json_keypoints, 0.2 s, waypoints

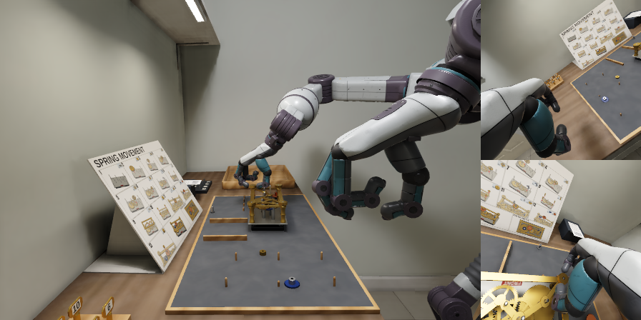R 780 -162 87, 0 -1 -100, 88 -48 0, 15, tips 24 33 133, 26 83 135, 9 54 93. L 636 473 208, 0 0 -100, -100 9 0, 19, tips 25 -31 133, 25 -85 136, 9 -55 92. Base. Camera 794 851 357, 3 -99 -16, -100 -2 -3
{"right": {"points": [779.9, -160.8, 206.6, 764.2, -153.2, 86.6, 795.0, -169.9, 86.6], "thumb": [24.4, 33.0, 133.2], "index": [26.0, 83.0, 135.0], "middle": [8.9, 53.9, 92.7]}, "left": {"points": [635.7, 473.2, 328.3, 616.6, 475.1, 208.3, 655.0, 471.6, 208.3], "thumb": [24.5, -31.0, 133.2], "index": [25.2, -85.2, 135.7], "middle": [8.9, -54.6, 92.4]}, "base": [0.0, 0.0, 0.000]}

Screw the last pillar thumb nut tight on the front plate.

{"right": {"points": [781.6, -162.0, 209.8, 764.0, -158.8, 89.8, 799.1, -165.9, 89.8], "thumb": [24.5, 32.1, 133.0], "index": [25.9, 82.9, 135.1], "middle": [9.0, 53.9, 92.5]}, "left": {"points": [635.2, 472.7, 328.9, 616.2, 474.6, 208.9, 654.3, 471.1, 208.9], "thumb": [24.4, -30.8, 133.2], "index": [24.9, -84.9, 135.2], "middle": [8.9, -54.4, 91.9]}, "base": [0.2, 0.3, 0.000]}
